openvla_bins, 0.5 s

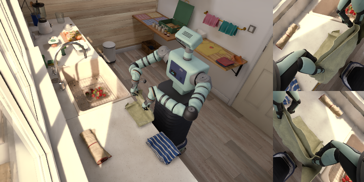R 3 30 1517, 36 55 75, -71 68 -15, 0, tips 14 32 105, 19 41 105, 7 42 107. L 89 133 1408, 32 50 81, 87 -50 -4, 0, tips 12 -33 105, 17 -42 105, 5 -41 106. Base. Camera 2063, 6 -74 -67

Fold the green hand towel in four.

111 145 130 141 143 114 0 128 128 128 128 128 128 128 128 128 111 144 131 137 143 111 0 128 128 128 128 128 128 128 128 128 128 128 128
